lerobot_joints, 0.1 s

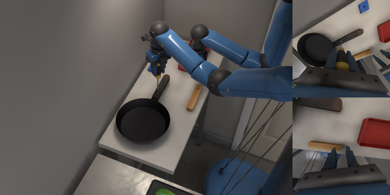R joints 10 -7 120 0 -113 167, 377 -271 113, 0 0 -100, 4 -100 0, 30. L joints -40 44 61 0 -104 167, 538 -169 194, 1 -1 -100, -80 -60 0, 30. Torso joints 845. Camera 428 885 1279, 10 -64 -77, -99 -13 -2
{"right_j1.pos": 10.5, "right_j2.pos": -6.5, "right_j3.pos": 120.0, "right_j4.pos": -0.2, "right_j5.pos": -113.5, "right_j6.pos": 167.2, "right_grip.pos": 32, "left_j1.pos": -40.0, "left_j2.pos": 43.8, "left_j3.pos": 60.9, "left_j4.pos": -0.1, "left_j5.pos": -104.0, "left_j6.pos": 166.7, "left_grip.pos": 32, "t1.pos": 844.7}

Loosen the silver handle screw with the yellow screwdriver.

{"right_j1.pos": 7.9, "right_j2.pos": -4.3, "right_j3.pos": 117.3, "right_j4.pos": -0.2, "right_j5.pos": -113.1, "right_j6.pos": 168.2, "right_grip.pos": 32, "left_j1.pos": -39.2, "left_j2.pos": 43.0, "left_j3.pos": 65.7, "left_j4.pos": -0.2, "left_j5.pos": -107.6, "left_j6.pos": 166.9, "left_grip.pos": 21, "t1.pos": 844.8}
